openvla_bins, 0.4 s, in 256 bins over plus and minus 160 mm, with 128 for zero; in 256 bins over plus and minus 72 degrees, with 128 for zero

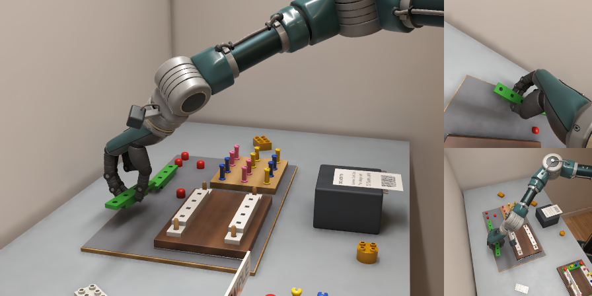R -160 76 972, 0 94 33, -89 -15 43, 18, tips 15 29 124, 25 62 126, 6 62 125, -10 40 60, -21 40 54. Base. Camera 443, 0 -95 -33

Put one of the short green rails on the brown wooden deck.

158 120 99 128 165 141 9 129 129 128 128 128 128 128 128 128 128 128 127 128 129 126 128 128 128
